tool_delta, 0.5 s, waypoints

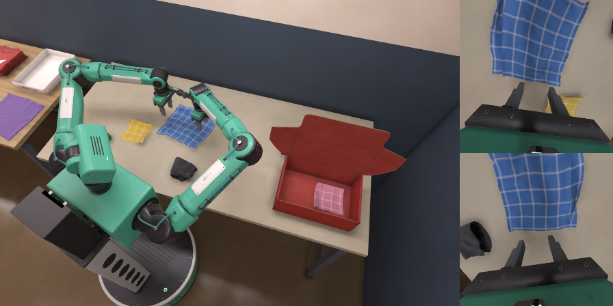R -123 1088 869, -1 100 0, 42 1 91, 50. L -307 1086 958, -1 100 -1, -42 -1 -91, 51. Base. Camera 2019, 1 84 54, 100 -1 0

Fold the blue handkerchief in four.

R502532592501500512500 L497462591501500496497 B500500500
